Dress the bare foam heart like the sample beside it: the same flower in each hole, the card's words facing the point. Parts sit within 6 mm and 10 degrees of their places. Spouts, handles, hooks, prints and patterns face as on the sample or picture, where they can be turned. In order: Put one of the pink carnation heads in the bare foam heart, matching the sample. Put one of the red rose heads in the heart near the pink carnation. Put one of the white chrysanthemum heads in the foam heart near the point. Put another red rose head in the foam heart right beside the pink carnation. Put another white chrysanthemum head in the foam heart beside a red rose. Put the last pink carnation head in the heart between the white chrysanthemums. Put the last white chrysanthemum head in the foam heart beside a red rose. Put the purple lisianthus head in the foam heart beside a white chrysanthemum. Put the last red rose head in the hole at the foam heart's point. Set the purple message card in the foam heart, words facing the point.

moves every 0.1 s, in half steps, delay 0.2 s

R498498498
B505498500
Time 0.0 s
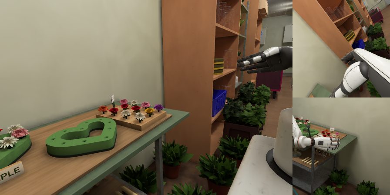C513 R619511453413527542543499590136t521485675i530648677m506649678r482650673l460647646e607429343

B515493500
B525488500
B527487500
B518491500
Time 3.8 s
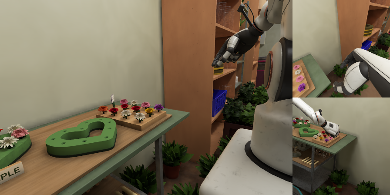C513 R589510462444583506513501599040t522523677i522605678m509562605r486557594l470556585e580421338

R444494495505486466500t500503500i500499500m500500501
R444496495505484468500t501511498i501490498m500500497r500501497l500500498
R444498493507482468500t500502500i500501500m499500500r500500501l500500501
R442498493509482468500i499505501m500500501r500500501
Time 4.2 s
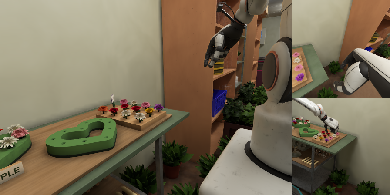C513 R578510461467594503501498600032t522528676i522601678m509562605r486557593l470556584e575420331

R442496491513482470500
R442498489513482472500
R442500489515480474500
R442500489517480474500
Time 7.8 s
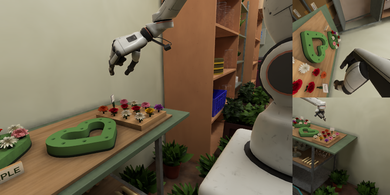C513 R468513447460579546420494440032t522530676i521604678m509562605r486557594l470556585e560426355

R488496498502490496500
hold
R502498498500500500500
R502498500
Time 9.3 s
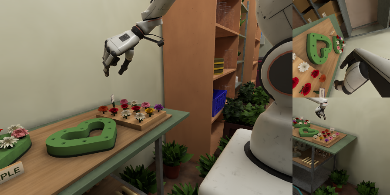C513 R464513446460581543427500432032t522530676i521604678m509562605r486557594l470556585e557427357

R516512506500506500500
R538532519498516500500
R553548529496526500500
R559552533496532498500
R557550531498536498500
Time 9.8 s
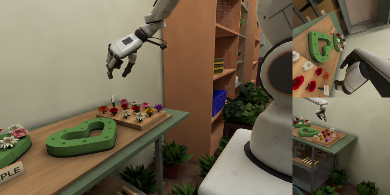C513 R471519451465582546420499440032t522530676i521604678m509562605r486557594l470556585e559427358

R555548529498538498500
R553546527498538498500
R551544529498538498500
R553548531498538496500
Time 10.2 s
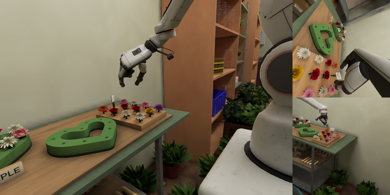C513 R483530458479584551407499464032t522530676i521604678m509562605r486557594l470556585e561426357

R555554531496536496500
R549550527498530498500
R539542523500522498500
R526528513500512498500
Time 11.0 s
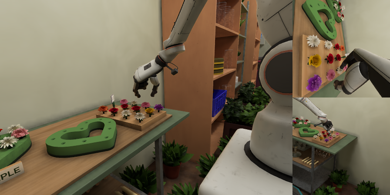C513 R499546467497586552400500495032t522530676i521604678m509562605r486557594l470556585e561428361

R500500500
R498510506t500498501i500501500
R496522512
R494526512t500498500i500501500
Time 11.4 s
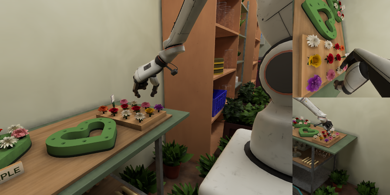C513 R499547468498585552400500495032t522529677i521604678m509562605r486557594l470556585e561428362

R496520510
R498512504
R500502502
hold
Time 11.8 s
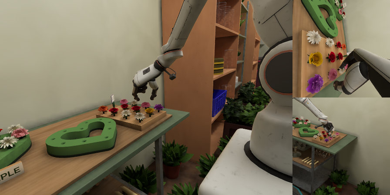C513 R497552470498586552400500495035t521527677i522605678m509562605r486557594l470556585e559431366

R502500498
R502514498
R500526498
R500532498
R500528498t500503500i500497500
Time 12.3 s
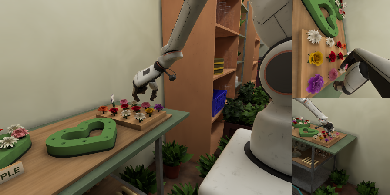C513 R497554470498585552400500495035t521527677i522605678m509562605r486557594l470556585e559432368

R502522498t500504500i500496500l501500499
R502510498t500508499i500491499m500500497r500500497l501500497
R502504498t500501500i500497500m499500500r499500500l501500500
Rt500501500i500501500m500500501l500500501
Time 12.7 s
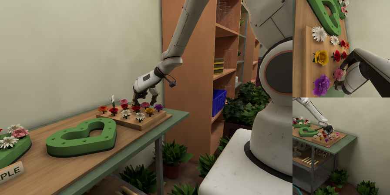C513 R497560470498585552400500495030t521530677i522602678m509562605r486557594l470556584e558434371

Ri500501500r500500502
Ri500496499
Rt501507499i501490498m500500498r500500498l500500498
Rt501513498i501485497m500499495r500500496l501500496
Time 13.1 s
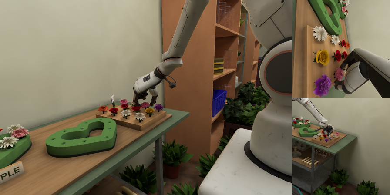C513 R497561470498585552400500495030t521531677i522602678m509562605r486557594l470556585e558434371

Rt501516497i501485497r500500496l501501496
R500492498m500500495r500500496l501501496
R500462498m500500495r500500496l501501496
R498430494500498500500r500500496
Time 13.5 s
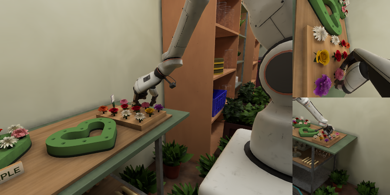C513 R497561470498585552400500495025t521533676i521598677m509561601r486557590l470556581e558434371

R484410484500492500500m500500496r500501496l500501497
R467412469502486500500m500500496r500501496l500501497
R445438453502480500500t500513497i502487497m500500496r500501496l500501497
R429464438502478502500i502487497m500501496r499501496l500501497
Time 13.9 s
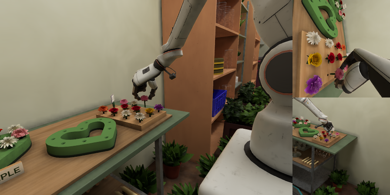C513 R495545468495585552400500491023t522535676i521596677m509561595r486557585l470558576e560428361

R420488432502476502500
R418500428502474502500i502487497m500502498r499502498l500501498
R420506430502472502500
R420506430504470504500
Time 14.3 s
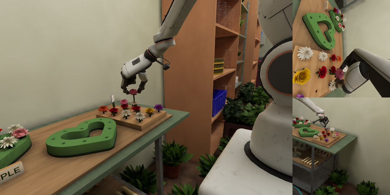C513 R478539455486584553403500475021t521536676i522596677m509562590r486558581l469559573e558427356

R420506430504470504500m500501499r500502499
R420506430502470504500
R422506432502470504500
R420508430502470504500
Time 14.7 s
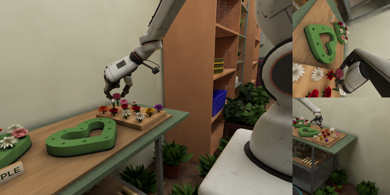C513 R460540440474582551411500454022t521536675i522595677m509564589r486560579l469559572e552428356

R420506432502472504500
R420506432502472504500
R420506432502474504500
R418508432502476504500
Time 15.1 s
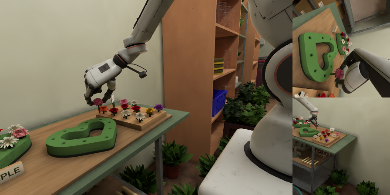C513 R441542425463581546423500437022t521537675i522595677m509564589r486561579l469559572e545430356

R420508434502478504500
R427510440502482504500
R445516453502486504500
R463522467500490502500
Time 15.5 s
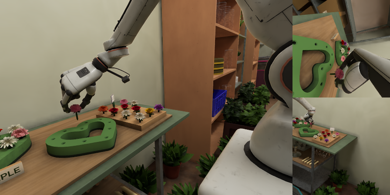C513 R422544410454579540434501425022t521537675i522595677m509564589r486561579l469559572e536434356

R482514486
hold
R502496500
hold
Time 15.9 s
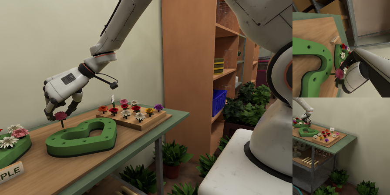C513 R415548404452579538439501421022t521537675i522595677m509564589r486561579l469559572e532436357

hold
hold
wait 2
R502498502
hold
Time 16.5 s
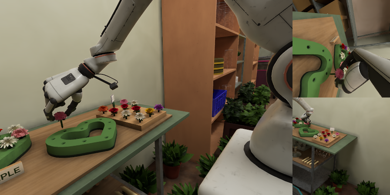C513 R415548404452579538439500421022t521537675i522595677m509564589r486561579l469559572e532437357

hold
hold
R508500500494500494500
R512502500490500490500
R510504502494500492500
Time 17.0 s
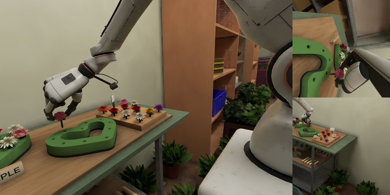C513 R415548404452579537439500421022t521537675i522595677m509564589r486561579l469559572e532437357

R504508500
R502512498
R502518498
R502518500
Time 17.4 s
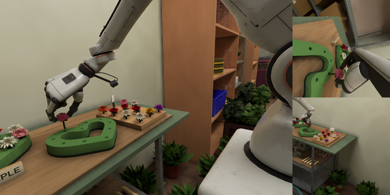C513 R416550404456583534439500421022t521537675i522595677m509564589r486561579l469559572e531438359

R502516500
hold
R504504500
hold
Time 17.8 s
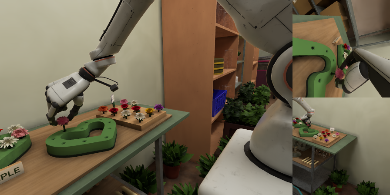C513 R416554404456583534439500421021t521537675i522595677m509564589r486561579l469559572e530439360

R502498500
R502500500
R502512500
R502524500
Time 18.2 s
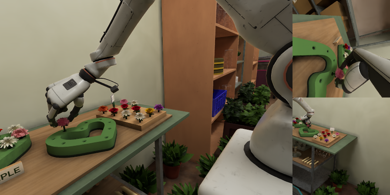C513 R416554404456583534439500421021t521537675i522595677m509564589r486561579l469559572e529439360

R502528500
R504526500
R504514500
Rt503511498
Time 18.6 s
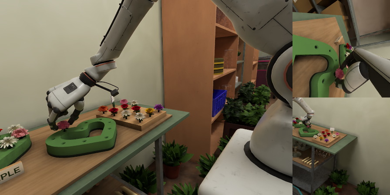C513 R416559404456583534439500421021t521537675i522595677m509564589r486561579l469559572e528441361

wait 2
Rt502506499i501494499
Rt499500500i500500501
Rt500499500i500501500
Rt500498500i500501500
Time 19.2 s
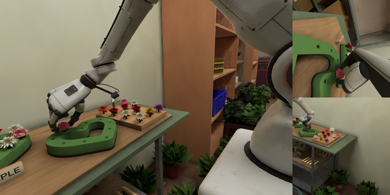C513 R416560404456583535439500421021t519537675i522595677m509564589r486561579l469559572e527441361

Rt500498500i500501499
Rt500497500i500502500
Rt501494501i500506500m500498506r500498505l501498505
Rt502494501i500507501m500499508l500498505
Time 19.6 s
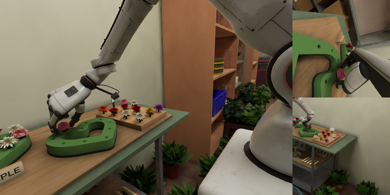C513 R416560404456583534439500421025t519534675i522598677m509564589r486561579l469559572e527442361

Rm500499508r500498510l501497508
Rm500500509r500498507l500499505
R502480502t501499500m500500508r500500505l500500504
R504448504500502500500m499500506r500500503l501500502
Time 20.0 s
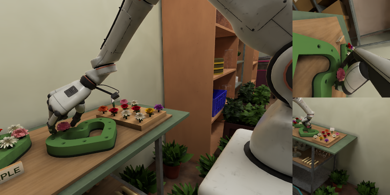C513 R416560404456583534439500421034t520528676i522605678m509562597r486558588l469556579e527442361

R518426518500504502500r500500503l501500502
R541430539500508502500l501500502
R559454561502510502500m500500501r500499502l500500502
R568478574502512502500l500499502
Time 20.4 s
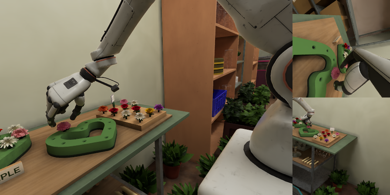C513 R419549407456582536437500422034t521528676i522605678m508562605r486558592l470556582e534436359

R570500578502512502500
R572508580504514502500
R572510578504516502500l501500500
R572508578504514502500
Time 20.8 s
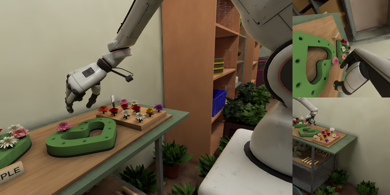C513 R433546423457581540431499428035t521528676i522605678m509562605r486557594l469555585e541434362

R572512578504512500500
R570512576502512500500
R557512561502510500500
R545514549502508500500
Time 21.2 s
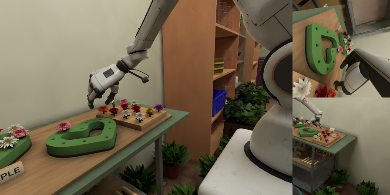C513 R449548441460579546424500435035t521528676i522605678m509562605r486557594l470555585e546435367

R529512531
R514504514
R504498502
hold
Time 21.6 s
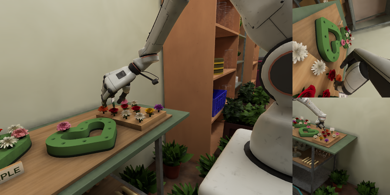C513 R458551450462579548421499438035t521528676i522605678m509562605r486557594l470555585e548436371

hold
hold
hold
hold
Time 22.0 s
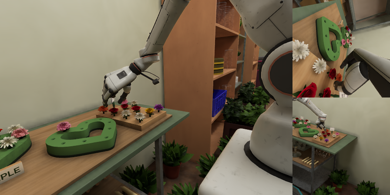C513 R458551451462579549421500439035t521528676i522605678m509562605r486557594l470555585e548436371

R500498496
hold
hold
hold
R500516498
